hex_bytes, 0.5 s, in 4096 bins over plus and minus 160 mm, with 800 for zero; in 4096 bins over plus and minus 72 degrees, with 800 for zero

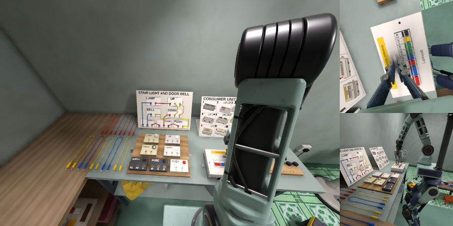R 340 605 339, 12 99 2, -5 3 -100, 9. Base. Camera 696, 0 65 76, 100 0 0

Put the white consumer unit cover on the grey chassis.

7F77FE839800800800FFF800800800
